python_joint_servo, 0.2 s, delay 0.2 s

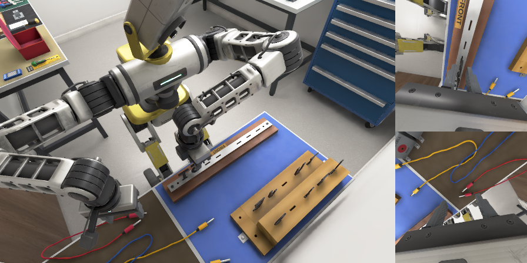R joints 130 69 -117 118 -73 93 72, 364 -300 878, 0 0 -100, -44 -90 0, 66. L joints 112 3 -102 105 110 -75 7, 314 -61 822, 0 0 -100, 100 2 0, 22. Torso joints 238. Base. Camera 631 -213 1439, -53 29 -79, 56 82 -7
right.servo_j([2.269, 1.201, -2.043, 2.056, -1.276, 1.631, 1.260])
right.gripper.move(0.066)
left.servo_j([1.956, 0.053, -1.780, 1.825, 1.913, -1.307, 0.129])
left.gripper.move(0.022)
torso.move(0.238)
base.move(0.000, 0.000, 0.000)

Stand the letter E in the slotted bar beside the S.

right.servo_j([2.271, 1.201, -2.042, 2.056, -1.274, 1.632, 1.260])
left.servo_j([1.974, 0.152, -1.766, 1.699, 1.954, -1.401, -0.072])
